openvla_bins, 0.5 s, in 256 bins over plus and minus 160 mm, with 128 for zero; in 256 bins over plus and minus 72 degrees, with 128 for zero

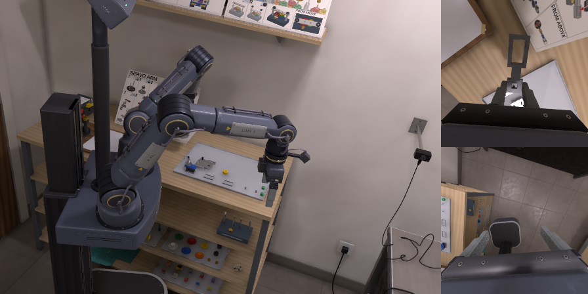R 147 138 1299, -13 84 52, 1 53 -85, 110. L -179 -62 2011, -12 84 52, 82 -21 54, 31. Base. Camera 1136, 13 -84 -52

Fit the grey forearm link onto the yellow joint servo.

128 128 128 128 128 128 255 44 89 138 125 147 140 47 128 128 128
